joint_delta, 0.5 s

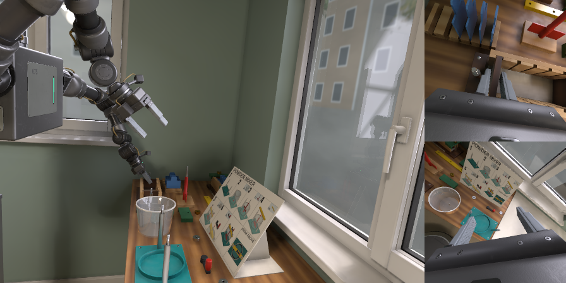R joints 132 24 -122 140 -59 -29 -38, 511 -157 463, 69 16 -70, 65 -58 50, 90. L joints 63 69 -123 100 4 -32 -75, 472 507 76, 60 7 -79, 12 -99 0, 21. Torso joints 874. Base. Camera 565 -1027 580, 15 97 -16, 99 -14 10

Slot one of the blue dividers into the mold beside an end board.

R500500500501500500501500 L519546506566482477482500
